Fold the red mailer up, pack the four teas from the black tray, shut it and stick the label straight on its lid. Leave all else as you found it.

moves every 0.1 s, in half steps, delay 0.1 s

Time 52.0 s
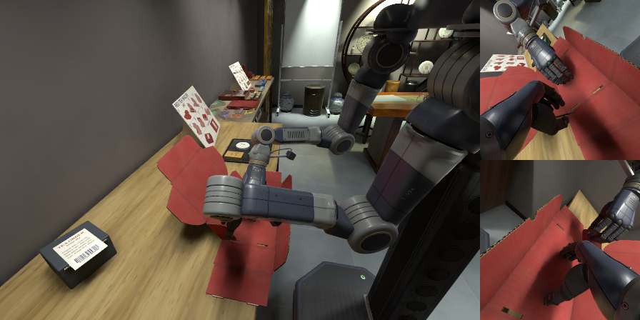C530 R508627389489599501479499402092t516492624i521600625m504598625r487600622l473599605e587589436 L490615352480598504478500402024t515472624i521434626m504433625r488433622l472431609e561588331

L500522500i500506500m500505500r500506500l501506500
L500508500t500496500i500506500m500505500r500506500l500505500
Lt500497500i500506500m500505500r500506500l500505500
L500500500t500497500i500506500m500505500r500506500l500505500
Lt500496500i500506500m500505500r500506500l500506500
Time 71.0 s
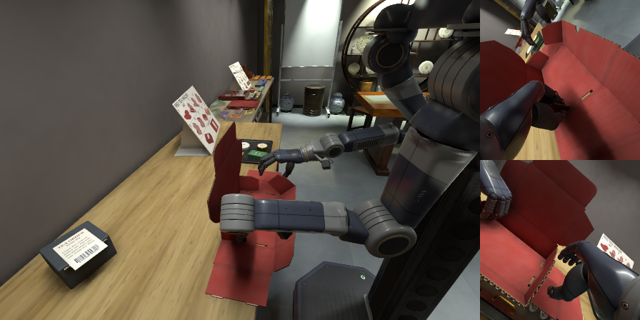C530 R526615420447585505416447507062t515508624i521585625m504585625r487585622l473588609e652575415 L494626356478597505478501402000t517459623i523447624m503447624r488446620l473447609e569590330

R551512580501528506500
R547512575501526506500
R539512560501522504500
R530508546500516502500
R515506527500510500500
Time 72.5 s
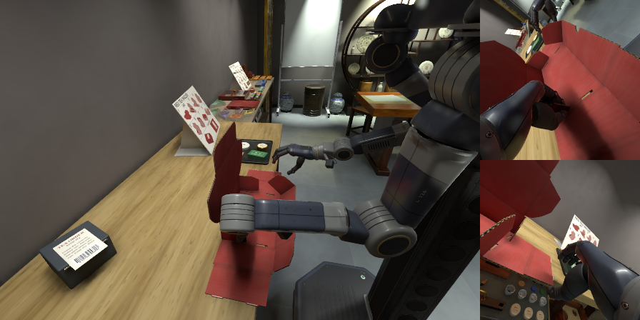C530 R539621441443580519425440526062t515508624i521585625m504585625r487586622l473588609e655567402 L494626356478597505478501402000t517459623i523447624m503447624r488446620l473447609e569590330

R486538510505504513500e469522493
R477524508504502507500e471524501
R467510508e475522506
R465504507e477522508
R467498506500500500500e482518509
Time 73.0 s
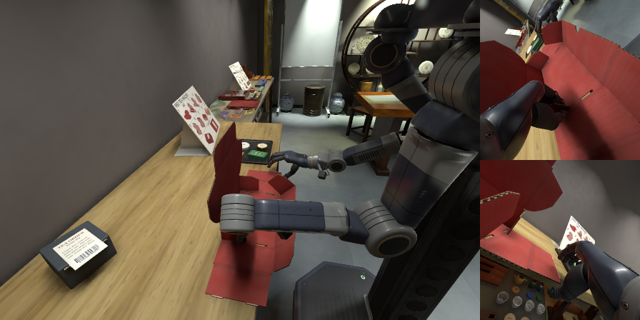C530 R533627444437574523430433526062t515508624i521585625m504585625r487586622l473588609e648573401 L494626356478597505478501402000t517459623i523447624m503447624r488446620l473447609e569590330

R478480503500496502500e497508513
R492460500500494502500e517496519
R497446497500492502500e529490524
R496438493500492498500t501502500
R492436485498494492500
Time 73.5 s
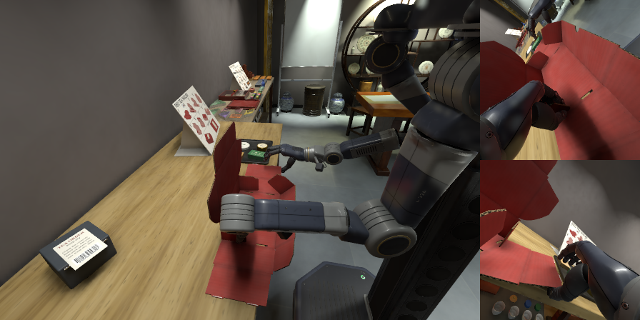C530 R529616444435574519429433522063t515507624i521585625m504585625r487586622l473588609e651573407 L494626356478597505478501402000t517459623i523447624m503447624r488446620l473447609e569590330

R488438478497498488500
R484442469494500483500
R481446464492504475500
R475452457490508469500t500503500
R472458451487508464500t501503501e437534476
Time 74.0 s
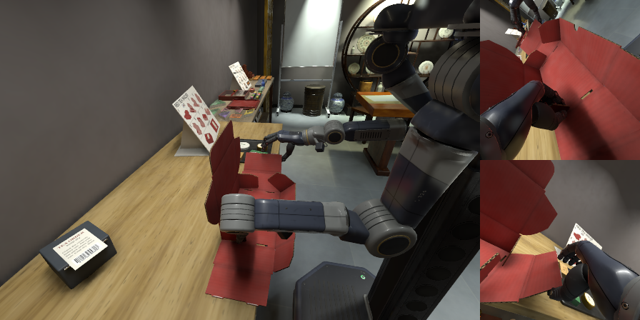C530 R527602436448584516420446526063t514507624i521585625m504585625r487586622l473588609e650573405 L494626356478597505479500402000t517459623i523447624m503447624r488447620l473447609e569590329

R473472455486504458500e415554506
R475486459485500454500e394566536
R479498466486490460500
R486506475491480471500t501502500i500498500m500499500r500495500l500495500
R496510483495464489500t501506500i500496500m500498500r500494500l500494500
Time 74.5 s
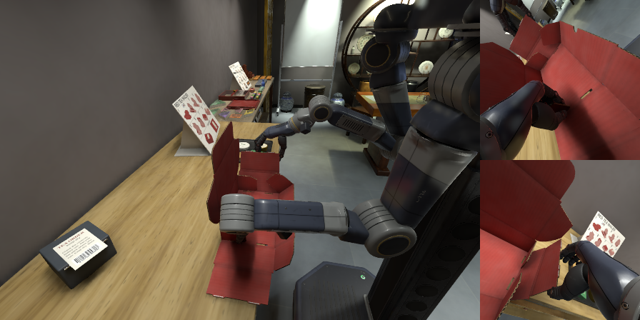C530 R522598425481598505406481528062t514508625i521585625m504585625r487586622l473587609e628586409 L494626356478597505479501402000t517459623i523447624m503447624r488447620l473447609e569590330

R503510489499450506500t501510499i500494500m500497500
R506508492501452514500t500498499i501502500m500501500r500504500l500505500
R503506497501462514500t500495500
R498508499498462517500i501505500
R496510499493456522500
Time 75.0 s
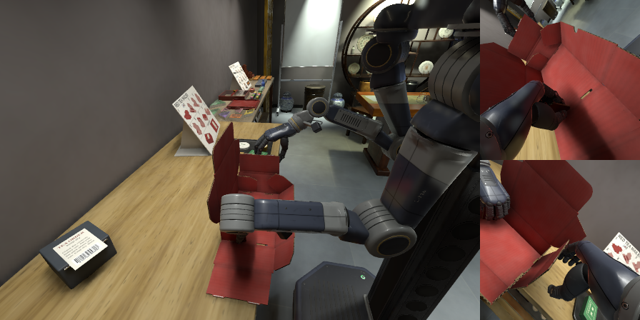C530 R523600423475597497404474491060t515510624i521585625m504585625r487585622l473588610e628586409 L494626356478597505479501402000t517459623i523447624m503447624r488447620l473447609e569590330

R493510498492452525500
R489510498490448527500
R484510496488446528500
R482510494486444526500
R479510489485442522500
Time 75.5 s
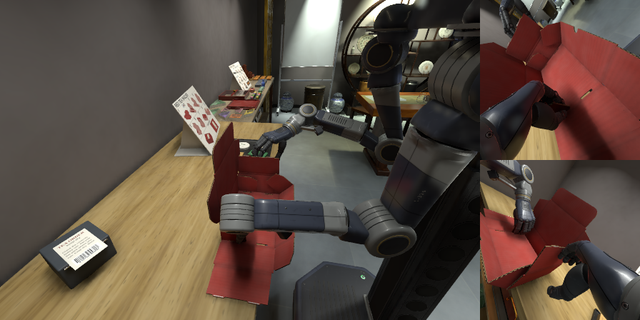C530 R520602422459587472426451453062t515509625i521586625m504585625r487586622l473588610e623588413 L494626356478597505479501402000t517459623i523447624m503447624r488447620l473447609e569590330

R476510485484442518500i500499500m500499500r500499500
R473510484487442514500l499501499
R472510480492442508500t500501500i500498500l500499500
R471512476499440502500
R471514472504442499500t500502500i501497500m500498500r500498500l500497500e408480580
